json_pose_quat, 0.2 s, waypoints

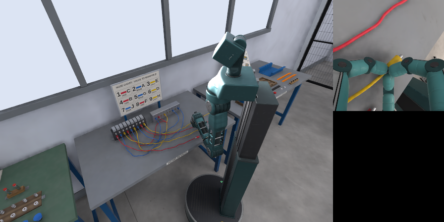R 148 -294 25, -45 -32 -83, -84 47 27, 5, tips 0 -11 137, 8 5 133, -10 6 137. Base. Camera 143 743 1030, 23 -75 -62, -97 -23 -8
{"arm": {"position": [0.148, -0.294, 0.025], "rotation": [0.290, 0.514, -0.807, 0.015], "gripper": 0.005, "thumb": [0.000, -0.011, 0.137], "index": [0.008, 0.005, 0.133], "middle": [-0.010, 0.006, 0.137]}, "base": [0.000, 0.000, 0.000]}

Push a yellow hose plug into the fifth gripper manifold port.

{"arm": {"position": [0.148, -0.294, 0.038], "rotation": [0.290, 0.510, -0.809, 0.013], "gripper": 0.000, "thumb": [0.000, -0.007, 0.134], "index": [0.009, 0.005, 0.134], "middle": [-0.005, 0.003, 0.134]}, "base": [0.000, 0.000, -0.001]}
